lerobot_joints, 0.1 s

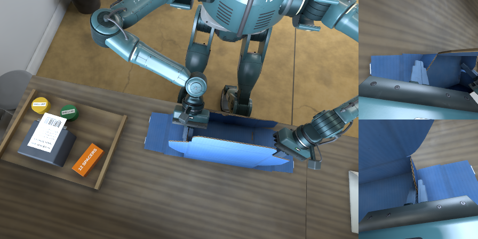R joints 96 34 -108 114 -133 70 -89, 526 -106 22, 64 1 -76, 2 -100 0, 2. L joints 98 53 -104 103 93 -47 45, 536 166 47, 37 -42 -83, -16 -91 39, 0. Torso joints 243. Base. Camera 758 -103 828, -35 -5 -93, -19 98 2
{"right_j1.pos": 96.4, "right_j2.pos": 34.2, "right_j3.pos": -108.4, "right_j4.pos": 113.5, "right_j5.pos": -132.9, "right_j6.pos": 70.1, "right_j7.pos": -89.4, "right_grip.pos": 2, "left_j1.pos": 98.2, "left_j2.pos": 52.9, "left_j3.pos": -104.3, "left_j4.pos": 102.8, "left_j5.pos": 93.1, "left_j6.pos": -47.4, "left_j7.pos": 44.6, "left_grip.pos": 0, "t1.pos": 243.2, "forward.pos": 0.0, "left.pos": 0.0, "turn_left.pos": 0.0}

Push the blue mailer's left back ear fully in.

{"right_j1.pos": 96.2, "right_j2.pos": 33.8, "right_j3.pos": -110.1, "right_j4.pos": 113.7, "right_j5.pos": -135.3, "right_j6.pos": 69.6, "right_j7.pos": -87.5, "right_grip.pos": 0, "left_j1.pos": 99.5, "left_j2.pos": 51.0, "left_j3.pos": -105.3, "left_j4.pos": 106.9, "left_j5.pos": 88.9, "left_j6.pos": -47.1, "left_j7.pos": 52.5, "left_grip.pos": 0, "t1.pos": 241.4, "forward.pos": 0.0, "left.pos": 0.0, "turn_left.pos": 0.0}
